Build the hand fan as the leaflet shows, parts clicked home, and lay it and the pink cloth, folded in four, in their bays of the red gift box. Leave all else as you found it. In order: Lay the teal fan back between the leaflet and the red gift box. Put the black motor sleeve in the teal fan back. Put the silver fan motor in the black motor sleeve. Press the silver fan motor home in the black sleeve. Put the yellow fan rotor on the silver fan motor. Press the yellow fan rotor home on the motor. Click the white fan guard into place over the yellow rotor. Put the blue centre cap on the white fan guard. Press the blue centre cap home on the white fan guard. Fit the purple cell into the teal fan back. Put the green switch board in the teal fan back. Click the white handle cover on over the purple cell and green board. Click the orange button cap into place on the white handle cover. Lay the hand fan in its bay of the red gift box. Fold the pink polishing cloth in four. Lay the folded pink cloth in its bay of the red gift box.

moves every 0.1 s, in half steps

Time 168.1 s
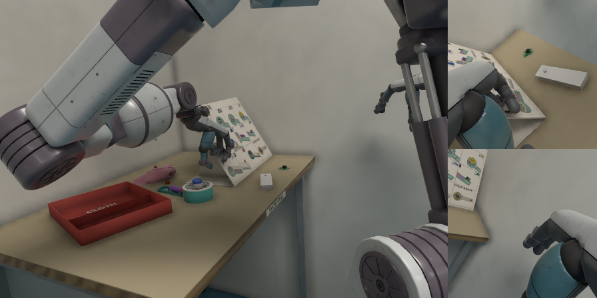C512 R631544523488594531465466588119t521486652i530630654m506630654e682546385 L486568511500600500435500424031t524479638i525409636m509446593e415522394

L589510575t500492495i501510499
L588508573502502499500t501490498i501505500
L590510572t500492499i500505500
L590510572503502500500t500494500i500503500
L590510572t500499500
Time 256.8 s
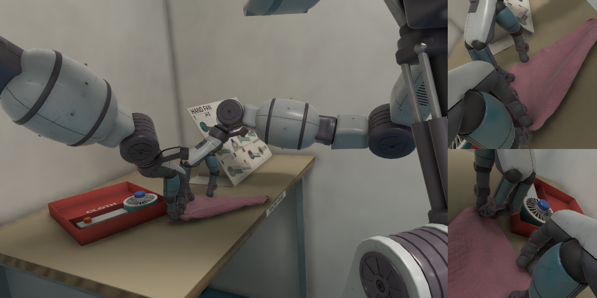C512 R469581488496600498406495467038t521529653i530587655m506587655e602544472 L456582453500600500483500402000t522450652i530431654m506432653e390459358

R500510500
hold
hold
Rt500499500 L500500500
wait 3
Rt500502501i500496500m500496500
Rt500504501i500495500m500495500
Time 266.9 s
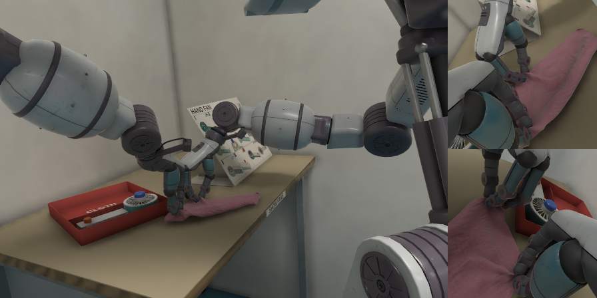C512 R468583488497600499408497461000t523551650i530570652m506570652e599542473 L456578453500600501488500401000t522450652i530431654m506432653e390457357

Rt500508498i499494498m500498500
Ri499493498m500498500
hold
Rt501509497i500492498m500497500
hold
Ri500491497
Rt501511496m500497499
R500504500t500509497i500493498m500498499
R500498500t500507498i500494498
R500496500t500506499m501499500
R500494500
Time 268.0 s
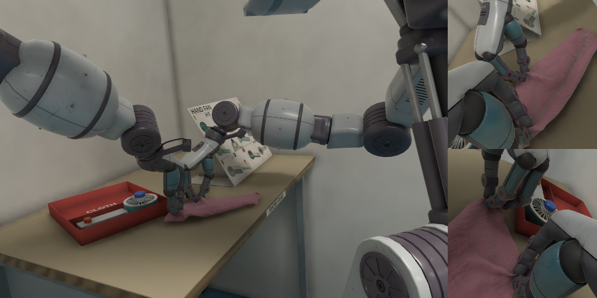C512 R468583488498600499408497461000t523551651i530569653m506568653e599542473 L456578453500600500488500401000t522450652i530431654m506432653e390457357

Rt500505499i500495499m500499500
R500494500
R500494500i500494498 L500498500
R500490500500502500500t500506498m500498500 L500494500500498500500
R502482499 L497486500
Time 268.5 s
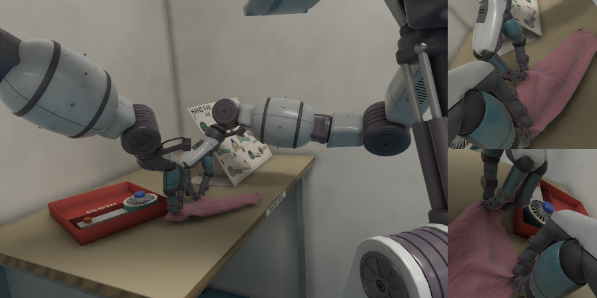C512 R468581488497600499408497461000t523550652i530569654m506567653e600542473 L456578453500600501488501401000t522450652i530431654m506432653e390456357

R502472499500504500500 L497478500500496500500
R504462499502506499500 L496470501500494500500
R506456498500508497500 L496464501500492500500
R506450498500508497500 L496460501500492500500
R504448499499508498500 L496462501499492498500
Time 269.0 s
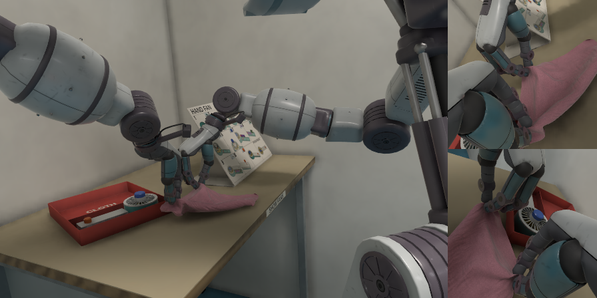C512 R469571487499600500406499466000t523550652i530569654m506567654e600540475 L455570453500600501494501400000t522450652i530431654m506432653e390452353

R504450499499508498500 L496462501499492498500
R504448499499508498500 L494460502500492500500
R504450499502506499500 L496462501500492500500
R504458499502506499500 L496466498498494501500
R502468499 L497474500498494501500
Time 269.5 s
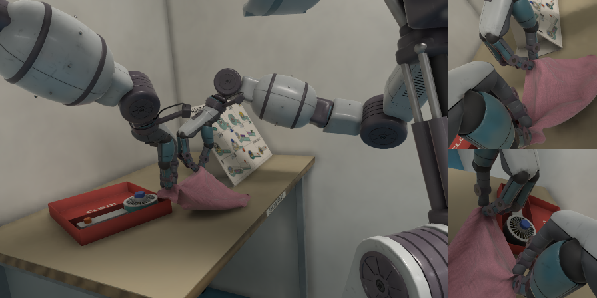C512 R470560487499600500404499472000t523550652i530569654m506567654e600538478 L454561453500600500500500400000t522450652i530431654m506432653e391446350

R502478499499504498500 L498482501500496500500
R500486500 L498490501
hold
hold
hold
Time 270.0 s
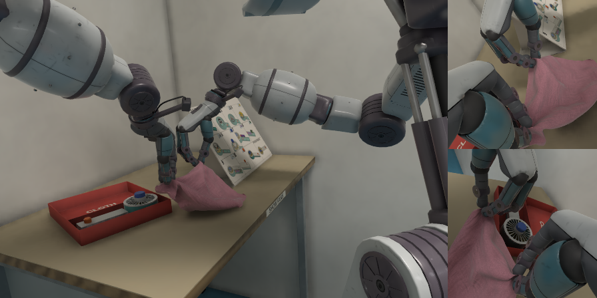C512 R470556487500600500403500474000t523550652i530569654m506567654e600537479 L454558453500600500502500400000t522450652i530431654m506432653e391445349

hold
hold
hold
R508494501500504500500 L502492503500504500500
R518484501500510500500 L505484509500510500500
R537468502500520500500 L511468517500520500500
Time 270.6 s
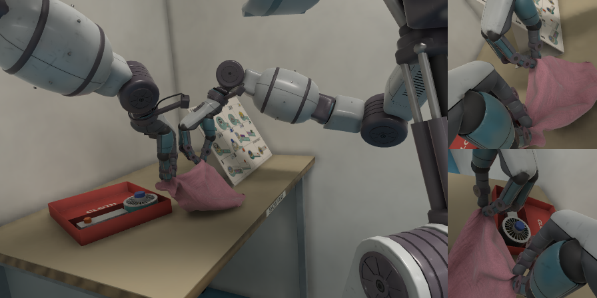C512 R473554487500600500402500479000t523550652i530569654m506567654e601537479 L454556454500600500498500400000t522450652i530431654m506432653e392445348

R553454499500528500500 L517454525500528500500
R568442500500536500500 L523440533500534500500
R576436499500540500500 L525434539500540500500
R577432498500542500500 L528432542500544500500
R575430495500542497500 L529430546500544500500
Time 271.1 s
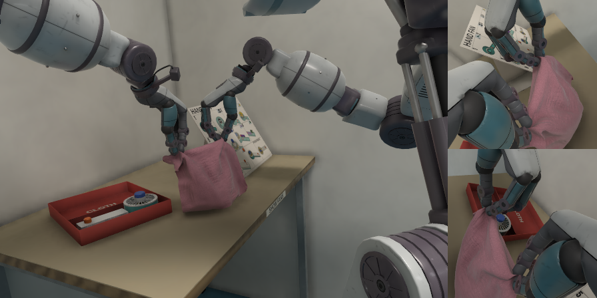C512 R490538487499600500401499512000t523550652i530569654m506567654e614539478 L460540463500600500465500406000t522450652i530431654m506432653e391443350

R575428492500544497500 L534428550500544500500
R574428490499546498500 L536428553499546498500
R568438493499546498500 L534438557499546498500
R556450497499546498500 L531450565500546500500
R541472504500546497500 L522472577500548500500e495574598
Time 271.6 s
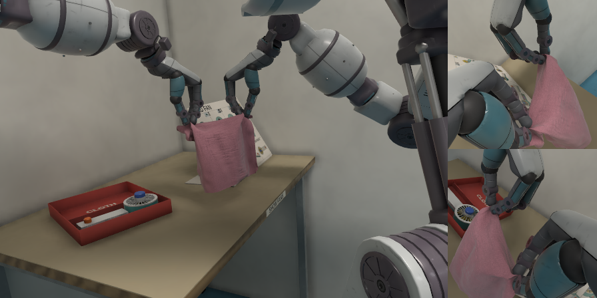C512 R507523486499600500413499550000t522550652i530569654m506567654e620539477 L468524478500600500432500427000t522450652i530431654m506432653e389455363

R527492512499548496500 L514492589500548500500e503576617
R512512519498548497500 L508512598500548500500
R503522523499548498500 L507522599498546501500
R499524521500544497500 L507524593500544500500
R498522517500538497500e487498500 L509520582501540502500
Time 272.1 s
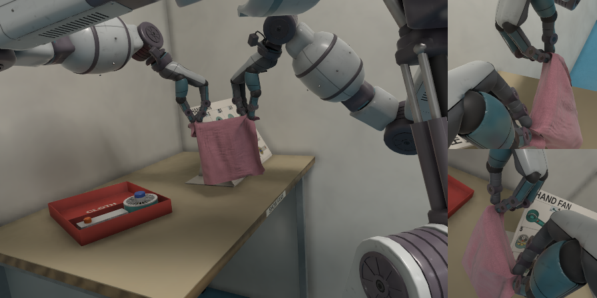C512 R510526490501600498440502580000t522550652i530569654m506567654e616543474 L471528502501600500408501460000t521450652i530431654m506432653e392474393

R496518511502528499500e497488512 L508516562501530502500
R496510508502520499500e504484518 L505510542501518502500
R498508504500510500500e501492512 L502508519501508502500
hold
L499500498
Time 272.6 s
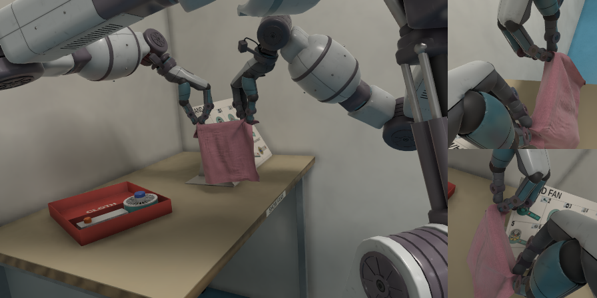C512 R509528492500600499450501587000t522550652i530569654m506567654e616540476 L472530509500600500404500472000t521450651i530431654m506432653e396480406

R502498499 L500498500500500500500
hold
hold
hold
hold
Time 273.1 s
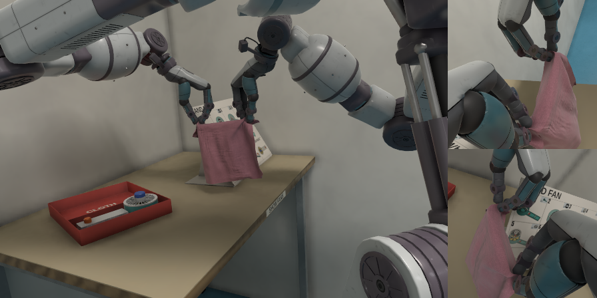C512 R509528492500600499450501587000t522550652i530569654m506567654e616540476 L472530509500600500404500472000t521450651i530431654m506432653e396480406

hold
hold
hold
hold
hold
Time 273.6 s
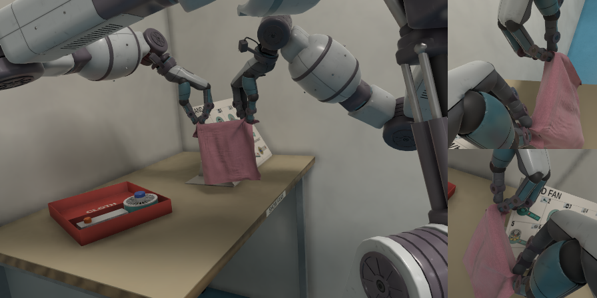C512 R509528492500600499450501587000t522550652i530569654m506567654e616540476 L472530509500600500404500472000t521450651i530431654m506432653e396480406

hold
hold
hold
hold
hold
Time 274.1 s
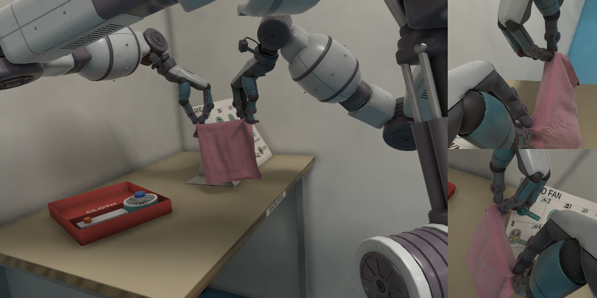C512 R509528492500600499450501587000t522550652i530569654m506567654e616540476 L472530509500600500404500472000t521450651i530431654m506432653e396480406

hold
hold
hold
R500508500 L500506500500496500500
R500518500500502500500 L500512500500490500500
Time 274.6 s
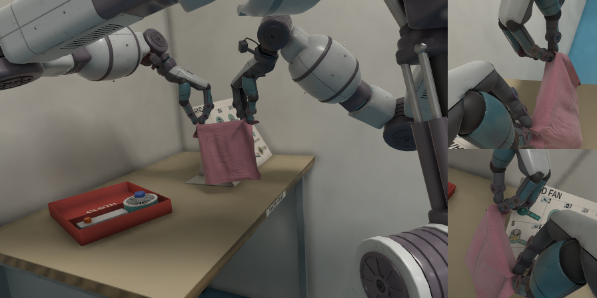C512 R509529492500600499450501587000t522550652i530569654m506567654e616541476 L472531509500600500405500470000t521450651i530431654m506432653e396480406

R501534502500504500500 L500522500500484500500
R501544502503504500500 L498530501500478500500
R499554496503506500500 L496538495500476500500i499506498
R496556488501506502500 L496542488500476500500
R491550479501506502500 L490540477500480500500
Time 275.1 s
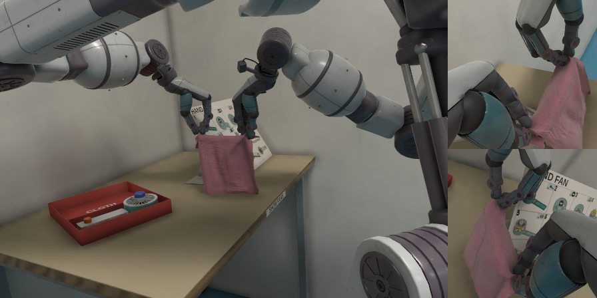C512 R509541491500600500454500589000t522550652i530569654m506567654e620545470 L471539508500600499412500453000t520450651i530432654m506432653e395481401

R487546470500504500500 L486542466500484500500t502495498
R482540464500504500500e494516477 L479540458503490500500
R479540458500504500500e490516477 L477540454503492500500
R480538455500504500500 L477538452500494500500t502495499
R479540453500504500500 L476540450
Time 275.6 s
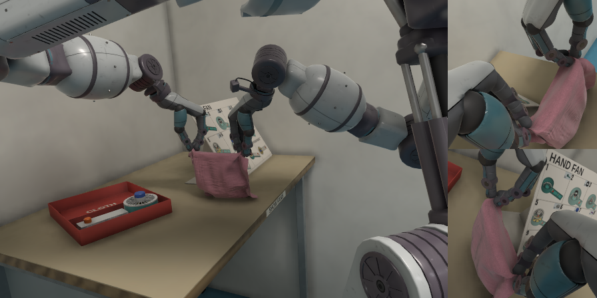C512 R504551481500600500458500591000t522550652i530569654m506567654e618550464 L466549497500600500416500445000t520450651i530432654m506432653e392478388

R479538453500504500500 L476540450
R479536453500504500500 L476540450i500506498
R479536453 L476540450
R479534453502502499500 L477538452
R480532455e484512477 L477536452
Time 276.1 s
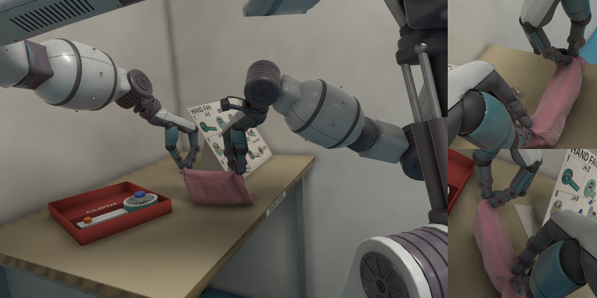C512 R499560469500600500460500592000t522550652i530569654m506567654e614555456 L460559484500600500416500446000t520450652i530432654m506432653e391473377

R480530455e486510478 L479534453
R482528461e488510479 L479530458
R484526464e488512479 L482528464
R487520474e492508483 L486520473
R491512482e494504489 L491514482
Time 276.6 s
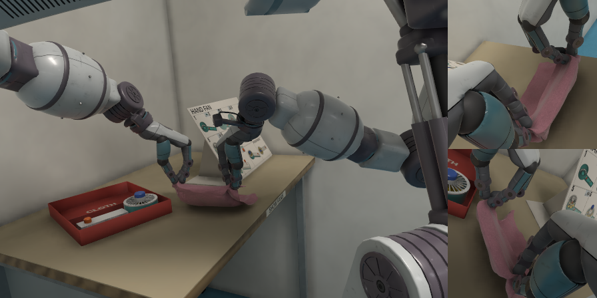C512 R495566461500600501460500592000t522550652i530569654m506567654e611557450 L456566475500600500416500446000t521450652i530432654m506432653e390468369

Re498502497
hold
hold
L500498500
hold
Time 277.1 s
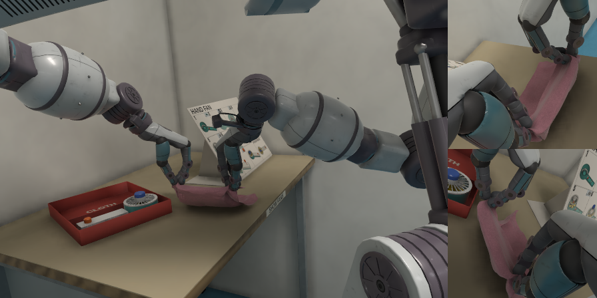C512 R494567460500600501460500592000t522550652i530569654m506567654e611558450 L456566474500600500416500446000t521450652i530432654m506432653e390468369

hold
hold
R500502500
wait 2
L500498500
hold
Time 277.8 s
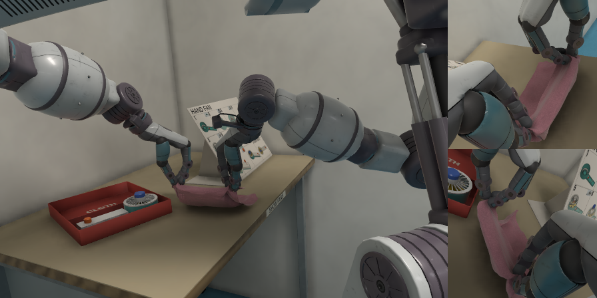C512 R494567460500600500460500592000t522550652i530569654m506567654e611558450 L456566474500600500416500446000t521450652i530432654m506432653e390468369

hold
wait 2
R505498506 L505500506
R510496513500496500500 L511500514
R519496524500494500500 L522502528
R526496533498492501500 L528504539
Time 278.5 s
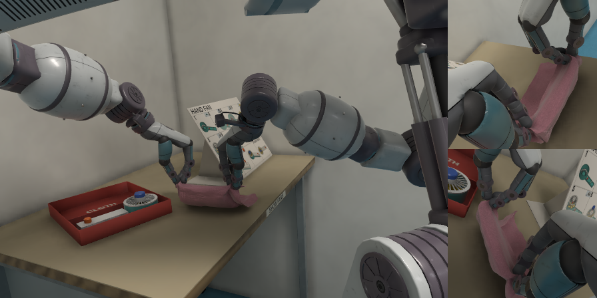C512 R496566462500600501458499591000t522550652i530569654m506567654e613557451 L458566477500600500416500446000t521450652i530432654m506432653e390470371

R529502543498492501500 L530510548e506534546
R525506549500494500500 L527514550e507536548
R523516548 L522518551
R519522546e535488516 L518524549
R516520543e533486512 L515524544
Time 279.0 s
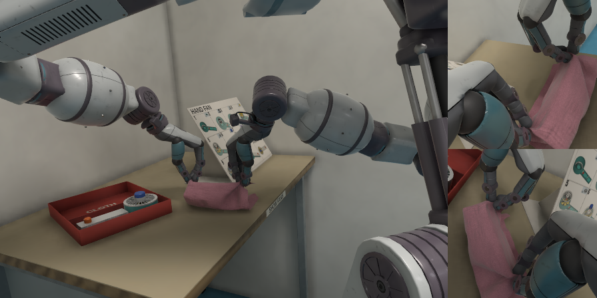C512 R502569472500600500455500589000t522550652i530569654m506567654e623554456 L464570488500600499416500446000t521450652i530432654m506432653e392480383

R514520537e527488509 L512522539t502494498
R511518527e521496504 L509520528
R506512518 L506512521
R502504509
hold
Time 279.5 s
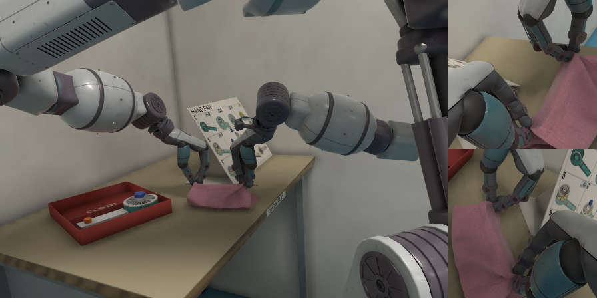C512 R504573480500600500455500589000t522550652i530569654m506567654e627553457 L466574496500600499416500446000t520450652i530432654m506432653e395486389

hold
hold
hold
R500506497 L500506500
R499512496 L500514497
